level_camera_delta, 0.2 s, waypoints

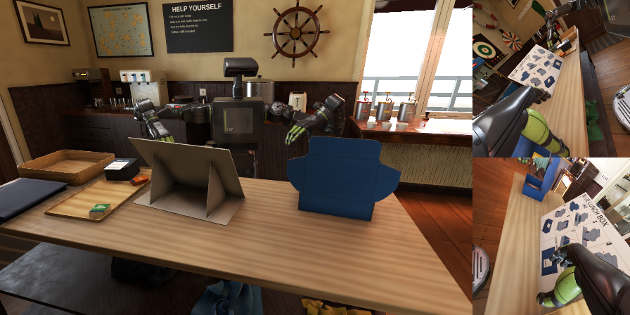R -320 364 1049, 6 100 6, 69 0 -72, 70, tips 15 4 125, 21 89 126, 5 90 125, -13 90 121, -27 90 109. L 274 328 1017, -20 98 -5, 95 20 23, 96, tips 15 12 123, 21 -106 124, 4 -107 125, -13 -107 121, -28 -104 102. Base. Camera 518, 0 36 93, 100 1 0

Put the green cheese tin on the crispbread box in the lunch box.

R500500501500500500501t500500500i500500500m500500500r500500500l500502500 L500499501500500500500t500500500i500500500m500500500r500500500l500500500 B485443499
